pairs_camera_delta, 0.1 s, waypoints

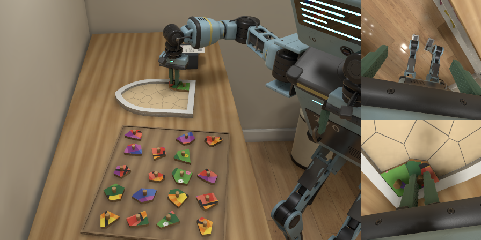R -25 -164 1677, 1 80 60, -95 -19 26, 11. L 399 49 975, 1 80 60, -66 -45 60, 110. Base. Camera 915, -1 -80 -60

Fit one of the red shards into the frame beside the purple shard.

R: position x=+2 y=+3 z=+4 rotation rx=-0.1 ry=+0.0 rz=+0.1 grip=-4 | L: position x=+0 y=+0 z=+0 | base forward=+0 left=+0 turn_left=+0.0
